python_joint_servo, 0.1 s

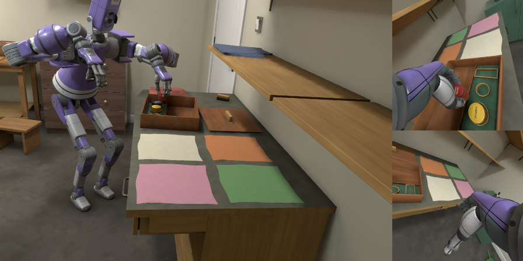R joints 127 71 -66 115 77 -87 42, 515 -293 223, 0 0 -100, 100 0 0, 96, tips 15 -12 123, 21 106 124, 4 106 125, -13 107 122. L joints 116 30 -71 104 53 -90 63, 584 48 130, 0 0 -100, -100 8 0, 31, tips 15 -23 124, 23 -69 125, 7 -70 126, -10 -43 56. Torso joints 313. Base. Camera 1690 -1075 585, -56 73 -38, 77 64 9
right.servo_j([2.210, 1.238, -1.146, 2.007, 1.339, -1.518, 0.730])
right.gripper.move(0.096)
right.move_thumb(0.015, -0.012, 0.123)
right.move_index(0.021, 0.106, 0.124)
right.move_middle(0.004, 0.106, 0.125)
right.move_ring(-0.013, 0.107, 0.122)
left.servo_j([2.020, 0.529, -1.244, 1.815, 0.918, -1.567, 1.093])
left.gripper.move(0.031)
left.move_thumb(0.015, -0.023, 0.124)
left.move_index(0.023, -0.069, 0.125)
left.move_middle(0.007, -0.070, 0.126)
left.move_ring(-0.010, -0.043, 0.056)
torso.move(0.313)
base.move(0.000, 0.000, 0.000)

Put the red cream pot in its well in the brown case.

left.servo_j([2.005, 0.404, -1.272, 1.713, 0.860, -1.555, 1.120])
left.gripper.move(0.017)
left.move_thumb(0.016, -0.037, 0.121)
left.move_index(0.023, -0.063, 0.124)
left.move_middle(0.006, -0.062, 0.123)
left.move_ring(-0.010, -0.042, 0.056)
